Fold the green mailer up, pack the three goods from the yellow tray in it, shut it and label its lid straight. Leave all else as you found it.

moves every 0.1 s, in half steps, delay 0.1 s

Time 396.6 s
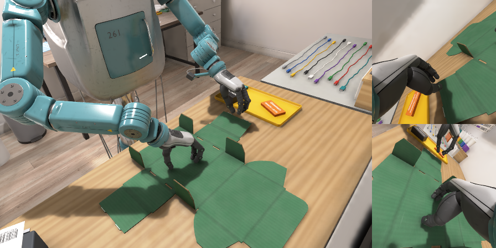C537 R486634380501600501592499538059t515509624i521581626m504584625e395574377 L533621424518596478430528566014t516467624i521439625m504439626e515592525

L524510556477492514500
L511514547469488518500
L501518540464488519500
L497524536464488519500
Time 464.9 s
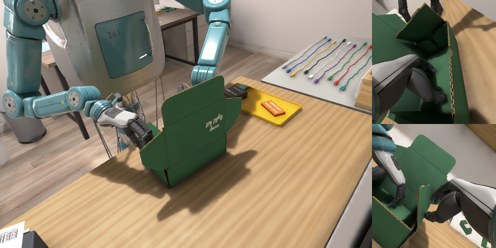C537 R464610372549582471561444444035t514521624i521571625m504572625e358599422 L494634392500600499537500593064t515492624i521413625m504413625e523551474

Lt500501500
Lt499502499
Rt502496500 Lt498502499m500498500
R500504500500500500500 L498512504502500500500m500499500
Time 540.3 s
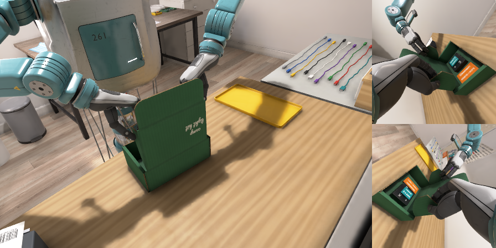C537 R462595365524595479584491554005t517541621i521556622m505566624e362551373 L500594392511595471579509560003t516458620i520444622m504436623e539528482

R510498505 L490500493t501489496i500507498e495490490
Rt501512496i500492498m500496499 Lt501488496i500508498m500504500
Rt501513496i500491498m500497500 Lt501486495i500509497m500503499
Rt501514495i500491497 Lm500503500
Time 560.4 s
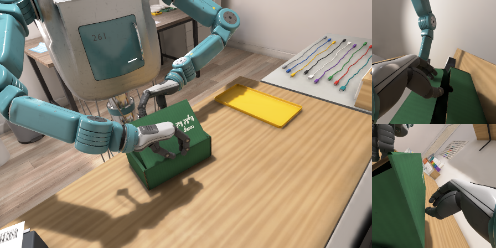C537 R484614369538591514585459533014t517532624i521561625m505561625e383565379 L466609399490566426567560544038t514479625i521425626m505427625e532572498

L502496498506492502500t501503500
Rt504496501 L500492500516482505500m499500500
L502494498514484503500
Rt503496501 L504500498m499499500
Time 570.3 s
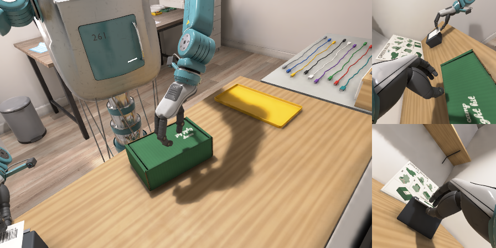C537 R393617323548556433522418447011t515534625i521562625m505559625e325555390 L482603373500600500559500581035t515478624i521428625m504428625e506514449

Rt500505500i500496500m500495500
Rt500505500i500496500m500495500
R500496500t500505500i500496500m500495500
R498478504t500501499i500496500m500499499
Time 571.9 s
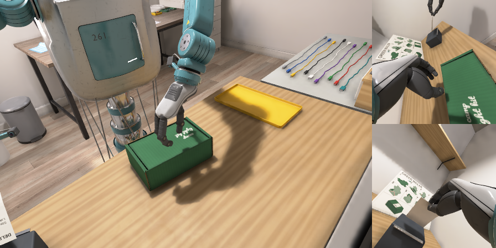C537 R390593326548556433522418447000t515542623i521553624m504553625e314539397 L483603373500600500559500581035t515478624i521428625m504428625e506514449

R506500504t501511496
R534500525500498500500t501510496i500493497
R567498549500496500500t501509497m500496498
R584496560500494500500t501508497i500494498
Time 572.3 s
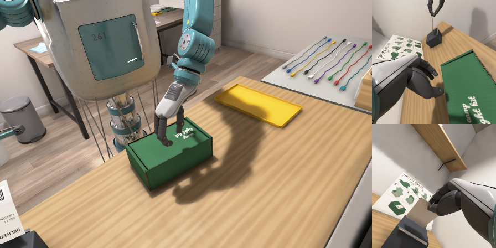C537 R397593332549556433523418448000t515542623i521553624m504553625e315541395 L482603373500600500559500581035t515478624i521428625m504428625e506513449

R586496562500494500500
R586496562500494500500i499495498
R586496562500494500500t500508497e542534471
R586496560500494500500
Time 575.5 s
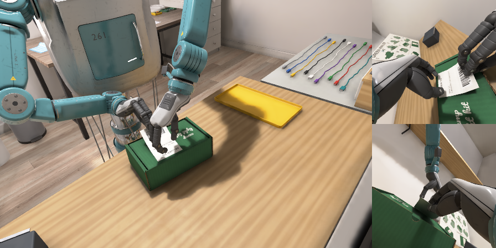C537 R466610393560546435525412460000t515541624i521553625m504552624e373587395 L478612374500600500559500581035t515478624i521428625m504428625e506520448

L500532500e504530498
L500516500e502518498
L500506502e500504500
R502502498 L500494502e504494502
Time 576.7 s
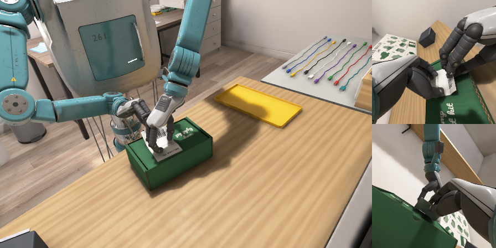C537 R467610392560547435525412460000t515540624i521553625m504552624e373587395 L474614380500600500558500581036t515479624i521428625m504428625e509520449

L498528504m500500501
Rt500512496 L500526504
Rm500499500 L500524506t500498500
Lt500498500i500500501
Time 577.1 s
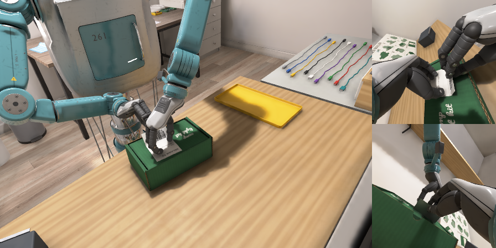C537 R467610392560547435525412460000t514538625i521552625m504551624e373587395 L474615380500600499558501581036t515480624i521429625m504429625e508520449

Lt500494500i500503500m500500501
Rt500509497i500497499 Lt501490499i500505499m500501500
Rt500503499i500499499m500500499 Lm500501500
Rt500499500i500501500m500501500 Lt501492499i500503499
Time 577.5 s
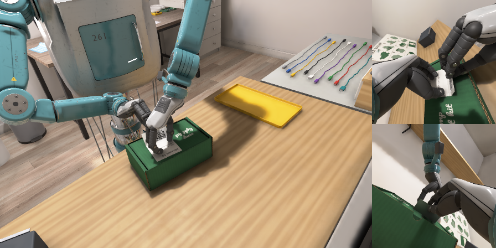C537 R467610392560547435525412460000t514538625i521552625m504551624e373587395 L474615380500600499558501581033t515479624i521432625m504430624e508520449

Rt500499500i500502500 Lt500495499i500499500
Rt500499499i500503500m500502500 Lt500496500m500500501
Rt500499499i500503500m500503500 Lt500497500i500497501
Rt500496499i500506500m500507500 Lm500499501
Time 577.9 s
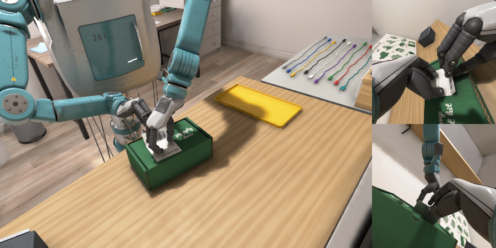C537 R466610392560546435525412460005t514534625i521555624m504553624e373587395 L474615380500600499558500581033t515479624i521432625m504430624e508520449

Rt501495500i500507501m500508501 Lt500498500
Rt501496500m500507501
Rt501497500
Ri500502500 Li500497501
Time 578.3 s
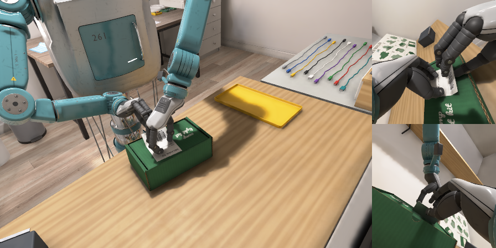C537 R466610392560546435525412460016t515530624i521561625m504561625e373587395 L474615380500600499558500581033t515479624i521432625m504430624e508520449

hold
R500502498t501500500
R496502506
R491500511t501501500 Lt500499500
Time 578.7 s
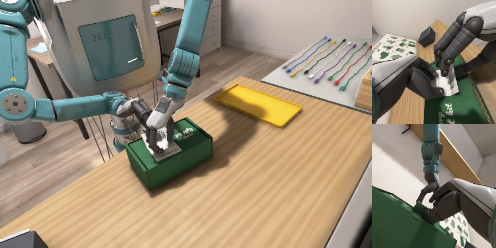C537 R466610393560546435525412460019t515528625i521562625m504562625e373587395 L474615380500600499558501581033t515479624i521432625m504430624e508520449

R489498517
R486496521t500505499
R484496523t500507498
R486496523
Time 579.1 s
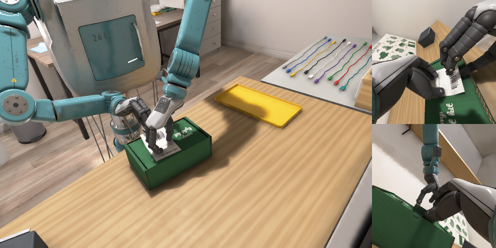C537 R463610396560546435525412460018t516530624i521562625m504562625e371588396 L474615380500600499558501581033t516480624i521433625m504431624e508520449

R493500510t500502500
Lm500498501
hold
hold
hold
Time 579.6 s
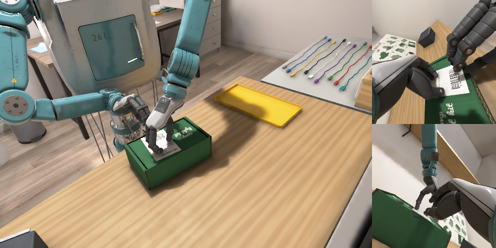C537 R462609398560546435525412460016t516531624i521562625m504562625e371589397 L474615380500600499558501581033t516479624i521433625m504430624e508521449

hold
hold
R502502496
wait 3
R476474496t499499500i500501500m500502500
R450448492t499497500i500503500m500504500e456474475 L502520504
R439440477t500496500i500504500m500504500e444462466 L500500504
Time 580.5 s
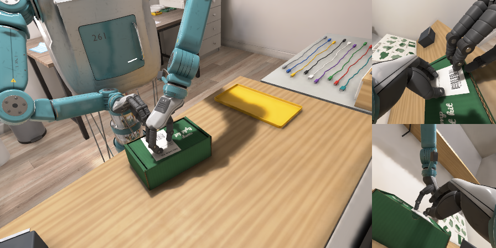C537 R459606398560546435525412460017t515531624i521563625m504563625e366586394 L474615380500600499558501581033t516479624i521432625m504430624e508520449

R443446464t500497500i500503500e438454467 L495480510
R443446458t500495500i500504500m500504500e432448469 L480472531i500497500
R445448462e436448475 L466478552
R464468475 L471502544i500499500
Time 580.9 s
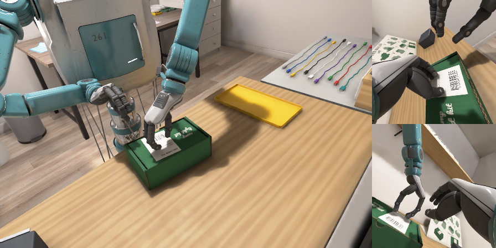C537 R446593390560547435525412460026t515526624i521567625m504567625e352576387 L471611385500600500559500581035t515478624i521429625m504429625e508512450

L487518519
L497526508
L498524504
L496514504
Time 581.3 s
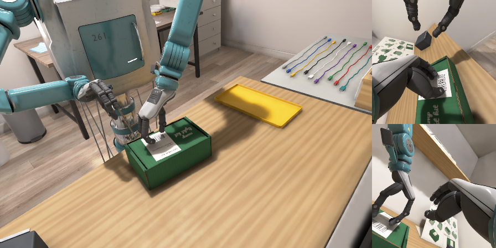C537 R444591388560547435525412460029t515524624i521569625m504569625e351574387 L468615389500600500559500581035t515478624i521428626m504429625e507514450

hold
Lm500499500
Lm500498500
Lm500498501
Li500499500
hold
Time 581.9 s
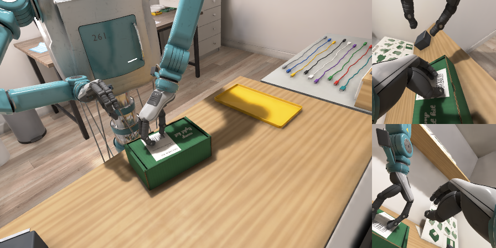C537 R443591388560546435525412460029t515524624i521569625m504569625e351574387 L468615390500600499558501581035t515478624i521428625m504429625e507514450

hold
R500500500
R498500502 Lm499498501
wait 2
Lm500498501
hold
L502486500
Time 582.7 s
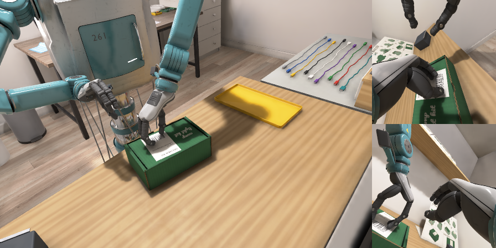C537 R443591388560546435525412460029t515524624i521569625m504569625e350574387 L468615390500600499559501581035t515478624i521428625m504428625e507514450

L506452502
L515428509t500502500i500498500m500498500
L530428524
L546438535t500505500i500496500m500497499
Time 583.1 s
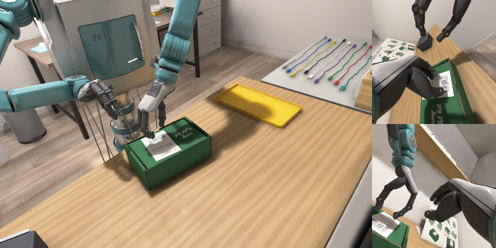C537 R443591388560546435525412460029t515524624i521569625m504569625e350574387 L470605391500600500559500581037t515479624i521427625m504426626e509504455

L555448540
L557452542t500505500i500496500m500496500
L557454544t500504500i500496500
L544464533i500497500
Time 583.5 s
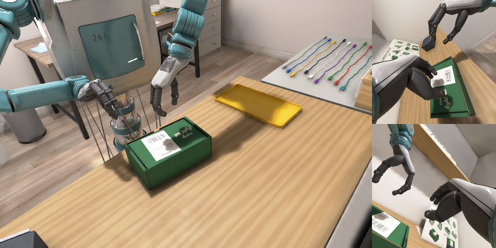C537 R443591388560546435525412460029t515524624i521569625m504569625e350574387 L481593400500600499558501581046t515484624i521423625m504423625e519495468

L521482516
hold
hold
L500502500
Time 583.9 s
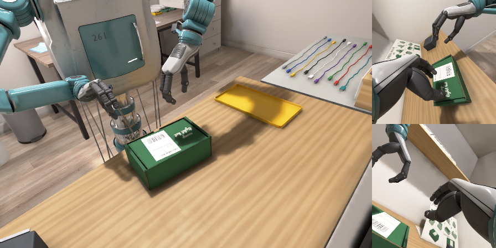C537 R443591388560546435525412460029t515524624i521569625m504569625e350574387 L486590403500600500559500581050t515486624i521421625m504421626e520494471

hold
hold
hold
hold
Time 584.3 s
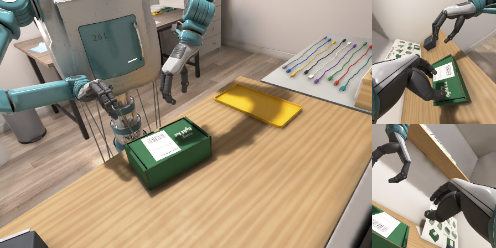C537 R443591388560546435525412460029t515524624i521569625m504569625e350574387 L486590403500600500559500581050t515486624i521421625m504421626e520494471

hold
hold
hold
hold
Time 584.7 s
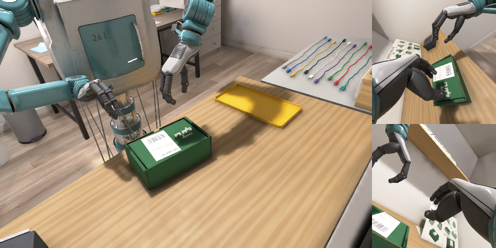C537 R443591388560546435525412460029t515524624i521569625m504569625e350574387 L486590403500600500559500581050t515486624i521421625m504421626e520494471

hold
hold
hold
hold
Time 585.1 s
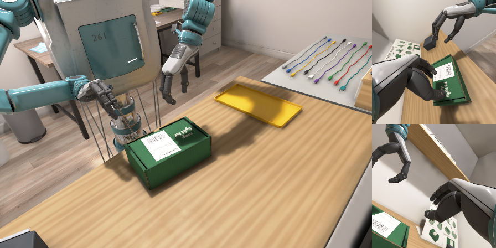C537 R443591388560546435525412460029t515524624i521569625m504569625e350574387 L486590403500600500559500581050t515486624i521421625m504421626e520494471

done
